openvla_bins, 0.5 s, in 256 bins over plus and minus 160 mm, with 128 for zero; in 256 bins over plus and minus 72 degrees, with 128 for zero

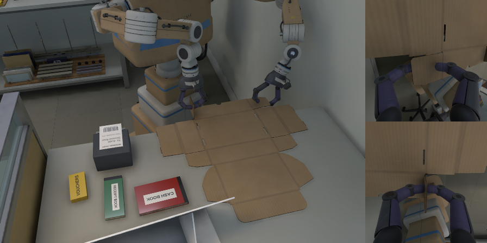R 37 -48 1225, 6 84 54, -98 16 -15, 0, tips 0 -9 129, 0 5 130. L 323 -70 1299, -42 83 38, -86 -22 -47, 33, tips 0 25 130, 0 -24 131. Base. Camera 832, -2 -74 -67

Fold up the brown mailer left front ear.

128 128 128 128 128 128 0 128 128 128 128 128 128 113 108 106 135 147 107 66 128 128 128 128 128 128 128 128 128
